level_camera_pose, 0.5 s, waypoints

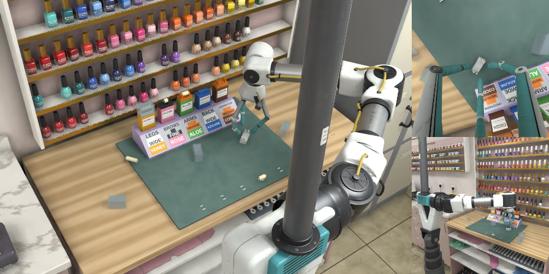R 173 1132 1262, -6 100 2, -94 -6 35, 42, tips 0 -28 199, 24 14 200, -24 14 200. Base. Camera 1192, 2 68 73, 100 -4 0
R543783565494600502406494535042t500500500i500500500m500500500 B500500500

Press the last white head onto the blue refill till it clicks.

R543793566495600502407494535039t500502500i498498500m503498500
